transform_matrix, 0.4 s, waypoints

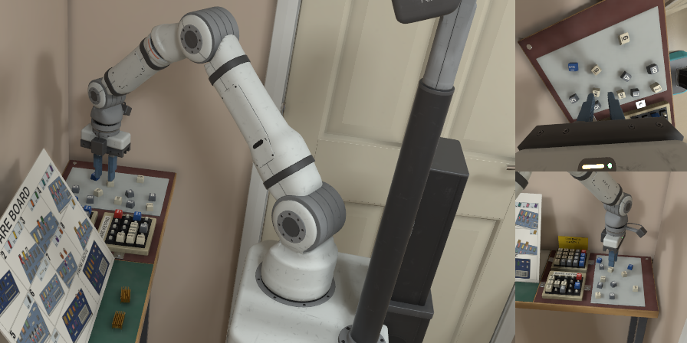R 560 -308 61, 0 0 -100, -99 16 0, 24. Base. Camera 120 1109 977, 4 -86 -51, -98 -12 13
matrix: -0.162 -0.987 0.000 0.560 -0.987 0.162 0.004 -0.308 -0.004 0.001 -1.000 0.061; gripper: 0.024
base: 0.000 0.000 0.000

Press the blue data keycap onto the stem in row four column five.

matrix: -0.252 -0.968 0.002 0.605 -0.968 0.252 0.000 -0.371 -0.001 -0.002 -1.000 0.035
